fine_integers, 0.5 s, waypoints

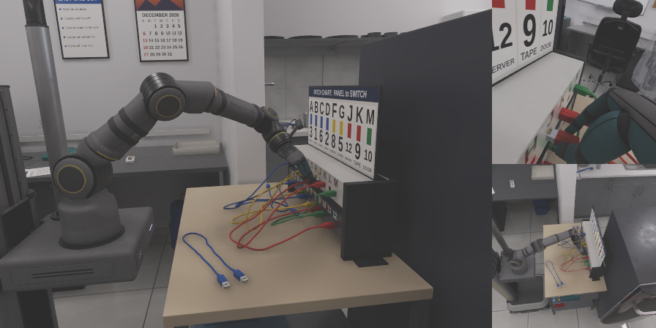R 623 25 147, 53 -5 -85, -7 -100 2, 4, tips 12 27 104, 13 50 105, 6 38 54. Base. Camera 357 -789 394, 11 97 -23, 99 -12 -3
62267,2547,14700,29794,-935,8585,427,1236,2711,10384,1318,4992,10520,551,3804,5355,0,0,0

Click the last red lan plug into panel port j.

62953,2637,14720,29891,-1701,8707,0,1512,4002,10036,1534,3674,10060,545,3785,5313,27,6,0
